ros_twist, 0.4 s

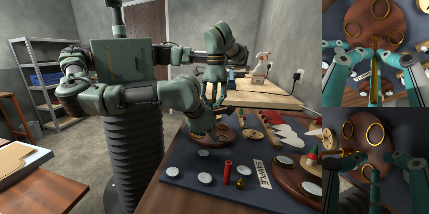R 456 226 76, -26 59 -77, 31 -70 -64, 30, tips 0 -23 146, 20 12 147, -19 11 147. L 392 284 155, 0 0 -100, -72 69 0, 3, tips 0 9 146, 10 -5 146, -8 -4 147. Base. Camera 832 -74 352, -89 29 -35, 33 94 -6

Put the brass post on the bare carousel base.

right_twist: {linear: {x: -0.005, y: 0.015, z: -0.029}, angular: {x: 0.00, y: 0.00, z: 0.00}}
right_gripper: {position: 0.030}
right_thumb: {thumb_x: 0.000, thumb_y: 0.000, thumb_z: 0.000}
right_index: {index_x: 0.000, index_y: 0.000, index_z: 0.000}
right_middle: {middle_x: 0.000, middle_y: 0.000, middle_z: 0.000}
left_twist: {linear: {x: 0.001, y: -0.003, z: -0.025}, angular: {x: 0.00, y: 0.00, z: 0.00}}
left_gripper: {position: 0.000}
left_thumb: {thumb_x: 0.000, thumb_y: 0.000, thumb_z: 0.000}
left_index: {index_x: 0.000, index_y: 0.000, index_z: 0.000}
left_middle: {middle_x: 0.000, middle_y: 0.000, middle_z: 0.000}
cmd_vel: {linear: {x: 0.000, y: 0.000}, angular: {z: 0.000}}
